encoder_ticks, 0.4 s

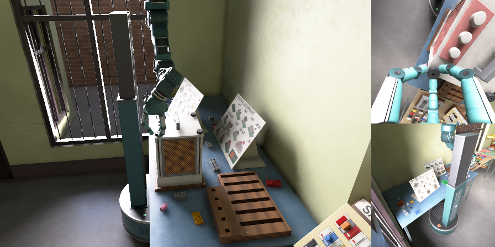R joints 87 47 58 -41 -105 -96, 36 -531 1060, 0 1 -100, 100 -5 0, 28, tips 0 -23 152, 19 11 152, -20 11 152. Torso joints 828. Base. Camera 28 -1479 1565, 12 89 -44, 99 -14 -1
3040,2583,2712,1577,848,955,28,0,-23,152,19,11,152,-20,11,152,828,0,0,2048

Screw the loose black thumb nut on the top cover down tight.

3058,2467,2940,1711,1052,499,30,0,-23,152,21,12,151,-21,12,152,828,0,0,2048
